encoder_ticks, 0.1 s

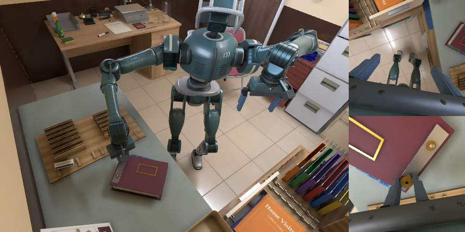R joints 89 60 -105 77 -87 75 -17, 506 -421 80, 0 0 -100, 55 -83 0, 25. L joints 132 15 -112 68 -49 98 -133, 492 86 420, 0 0 -100, 0 -100 0, 110. Torso joints 399. Base. Camera 986 -265 889, -68 8 -73, 4 100 8
3061,2726,857,2925,1057,2898,1860,25,3553,2221,773,2817,1485,3165,538,110,399,0,0,2048

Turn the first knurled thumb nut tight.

3060,2726,858,2925,1056,2899,1923,16,3553,2222,773,2818,1485,3165,538,110,399,0,0,2048
